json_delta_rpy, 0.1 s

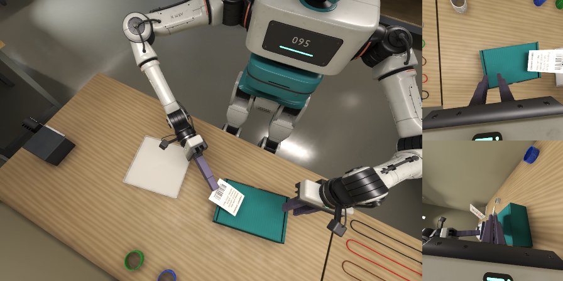R 569 -89 159, 60 77 -21, -3 -24 -97, 0. L 545 161 161, 15 -16 -98, 6 -98 17, 27. Base. Camera 708 -65 809, -40 -13 -91, -37 93 3

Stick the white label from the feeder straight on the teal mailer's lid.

{"right": {"position": {"x": 0.9, "y": 27.3, "z": 0.6}, "rotation": {"roll": -0.3, "pitch": -0.2, "yaw": 3.5}}}
